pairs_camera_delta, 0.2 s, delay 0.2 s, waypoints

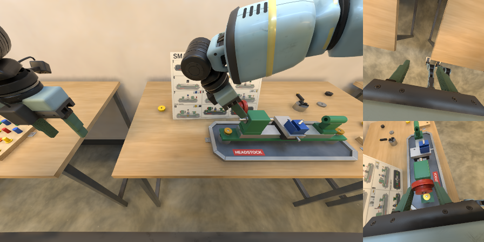R 184 -42 398, 70 49 52, 5 70 -71, 52. L -297 29 318, 0 68 73, 100 0 1, 69. Base. Head 0 46. Camera 441, 0 -69 -72

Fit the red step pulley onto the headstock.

R: position x=-2 y=+14 z=+14 rotation rx=+1.8 ry=+1.8 rz=+1.5 grip=-10 | L: position x=+1 y=+0 z=-1 rotation rx=+0.0 ry=+0.6 rz=+0.0 | base forward=+0 left=+1 turn_left=+0.0 | head pan=-0.6 tilt=+0.0
